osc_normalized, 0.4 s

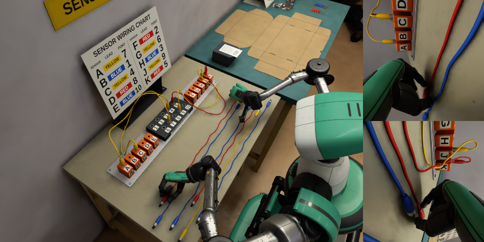R 507 -328 862, 0 -73 -68, 100 0 0, 10, tips 14 29 124, 15 65 125, 7 44 74, -10 40 66, -21 39 59. L 510 323 863, 0 73 -68, -100 0 0, 11, tips 14 -29 124, 15 -65 125, 6 -44 74, -10 -40 66, -21 -39 59. Base. Camera 262 622 1805, 33 -53 -78, -84 -55 2

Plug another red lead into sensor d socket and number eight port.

[0.000, 0.000, 0.000, 0.000, 0.000, 0.000, 0.99, 0.014, 0.136, -0.040, 0.024, -0.123, -0.039, 0.000, 0.002, -0.016, 0.000, 0.000, -0.015, 0.005, 0.000, -0.016, 0.000, 0.000, 0.000, 0.000, 0.000, 0.000, 0.95, -0.011, -0.039, -0.001, 0.005, 0.042, -0.002, 0.000, 0.000, 0.000, 0.000, 0.000, 0.000, 0.000, 0.000, 0.000, 0.000, 0.000, 0.000]
